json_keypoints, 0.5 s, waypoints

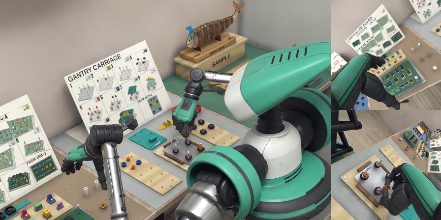R 494 -178 902, 1 0 -100, -27 96 0, 2, tips 18 34 106, 19 57 108, 7 45 64, -10 43 57, -22 41 52. L 363 380 1116, 0 0 -100, -100 0 0, 96, tips 15 12 123, 21 -106 124, 4 -106 125, -13 -107 122, -28 -104 102. Base. Camera -591 1088 2065, 58 -61 -53, -73 -68 -1
{"right": {"points": [492.7, -178.5, 1022.0, 496.7, -188.7, 902.0, 490.8, -167.7, 902.0], "thumb": [17.6, 34.2, 105.8], "index": [18.9, 57.5, 107.7], "middle": [6.7, 44.7, 64.0], "ring": [-9.6, 42.5, 57.3], "little": [-21.7, 40.8, 52.1]}, "left": {"points": [363.0, 379.9, 1235.6, 305.0, 379.8, 1115.6, 421.0, 379.8, 1115.7], "thumb": [15.0, 12.0, 123.1], "index": [21.1, -105.7, 124.2], "middle": [4.0, -106.2, 125.3], "ring": [-12.5, -106.9, 121.5], "little": [-28.1, -104.4, 102.2]}, "base": [0.0, 0.0, 0.000]}

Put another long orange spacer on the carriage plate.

{"right": {"points": [492.2, -176.9, 1005.5, 495.7, -186.7, 885.6, 490.4, -167.3, 885.5], "thumb": [17.5, 36.6, 104.4], "index": [19.4, 53.8, 106.0], "middle": [6.7, 44.8, 64.0], "ring": [-9.7, 42.7, 57.1], "little": [-21.4, 40.7, 52.7]}, "left": {"points": [363.0, 379.9, 1235.5, 305.0, 379.9, 1115.5, 421.0, 379.8, 1115.5]}, "base": [0.0, 0.1, 0.000]}
